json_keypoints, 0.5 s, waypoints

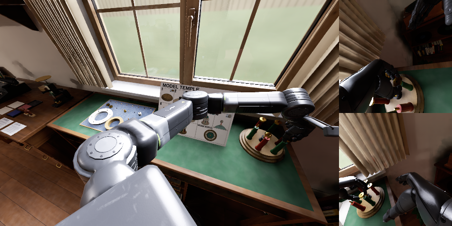R 628 -198 198, 1 80 -60, 100 -4 -4, 96, tips 15 -12 123, 21 106 124, 4 106 125, -13 107 122, -28 104 102. L 630 1 152, 0 -4 -100, -89 45 -1, 20, tips 15 -27 124, 24 -63 126, 5 -63 125, -10 -43 56, -22 -42 51. Base. Head 54 41. Camera 74 66 582, 40 61 -68, 80 -59 -5
{"right": {"points": [627.5, -294.3, 269.6, 570.4, -195.7, 200.4, 686.2, -200.3, 195.5], "thumb": [15.0, -12.0, 123.1], "index": [21.1, 105.7, 124.2], "middle": [4.0, 106.2, 125.3], "ring": [-12.5, 106.7, 121.6], "little": [-28.1, 104.4, 102.2]}, "left": {"points": [630.6, 5.5, 271.7, 612.1, 10.1, 151.6, 648.2, -8.0, 152.1], "thumb": [15.5, -27.4, 124.3], "index": [23.5, -62.5, 126.2], "middle": [5.5, -62.9, 125.0], "ring": [-9.9, -43.2, 56.0], "little": [-22.1, -41.7, 50.6]}, "base": [0.0, 0.0, 0.000], "head": [0.938, 0.714]}

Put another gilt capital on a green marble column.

{"right": {"points": [627.6, -294.5, 269.5, 570.5, -195.9, 200.3, 686.3, -200.5, 195.4]}, "left": {"points": [630.6, 5.2, 257.2, 619.1, 6.5, 137.1, 641.6, -4.7, 137.5], "thumb": [16.5, -43.4, 120.3], "index": [21.7, -51.4, 122.8], "middle": [5.5, -57.8, 123.0], "ring": [-10.0, -43.4, 56.0], "little": [-21.5, -41.9, 51.3]}, "base": [0.0, 0.1, 0.000]}
